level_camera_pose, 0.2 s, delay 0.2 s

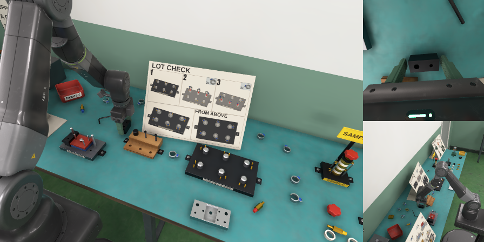R -205 694 708, 0 100 0, 24 0 97, 71. Base. Camera 716, 4 68 73, 100 -5 0
R449674427500600500524500597071 B500500500

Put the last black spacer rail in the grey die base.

R449674427500600500524500597031
